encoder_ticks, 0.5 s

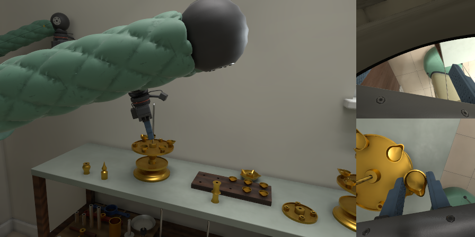R joints 117 41 -114 124 -92 80 113, 664 -135 213, 24 -15 -96, -53 -85 0, 33. L joints 125 80 -95 115 -71 114 -142, 561 521 431, 0 0 -100, 0 -100 0, 110. Torso joints 609. Base. Camera 149 -852 500, 65 72 -24, 75 -66 6
3378,2511,754,3457,1002,2959,3332,33,3474,2962,964,3353,1235,3344,432,110,609,0,0,2048

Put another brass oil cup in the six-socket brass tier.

3342,2347,777,3378,1044,2979,3561,0,3476,2960,965,3356,1237,3346,437,110,609,0,0,2047
